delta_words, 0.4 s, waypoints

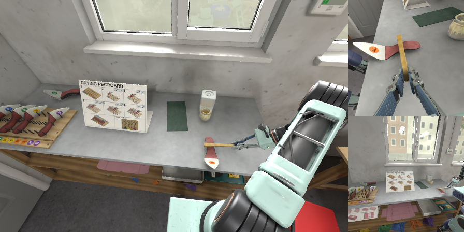R 347 716 406, -75 65 10, 6 -8 99, 13. Base. Head 6 49. Camera 763, 0 75 66, 100 0 0

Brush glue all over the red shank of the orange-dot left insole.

R right 35 down 2 near 3 tipright 1 close 3 B500500500 E499500
